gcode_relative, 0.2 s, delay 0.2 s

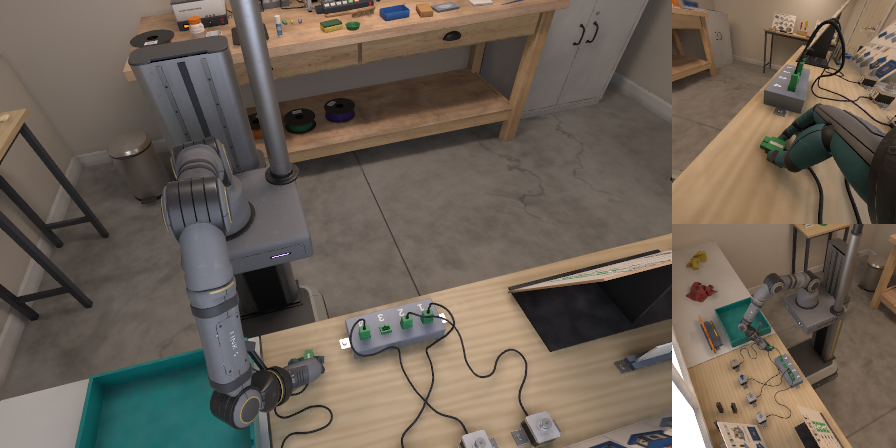R 391 125 12, -57 8 -82, 13 99 0, 6, tips 14 26 104, 13 53 105, 5 36 56. Base. Camera 742 150 783, -67 12 -73, 24 97 -7

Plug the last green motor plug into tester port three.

G91 G1 X0.3 Y0.0 Z24.7 A-0.1 B-4.7 C0.0 S0.0
M100 (thumb) -0.3 -3.4 2.1
M100 (index) -1.1 3.0 2.5
M100 (middle) 0.0 1.0 -0.7
